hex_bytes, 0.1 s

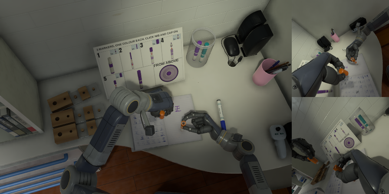R 168 1043 325, -100 9 -4, -4 0 100, 13, tips 15 32 124, 24 60 125, 6 61 125, -10 42 56, -22 42 51. L 68 936 332, 5 100 -1, -89 4 -45, 11, tips 15 -34 125, 24 -59 126, 6 -59 125, -10 -43 56, -22 -41 51. Base. Camera 1132, 1 92 39, 100 -1 0

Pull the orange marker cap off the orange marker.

7FB8027E57A38537FAFEC800800800800800800800800800800800800800800800800800800800800800FFF800800800800800800800800800800800800800800800800800800
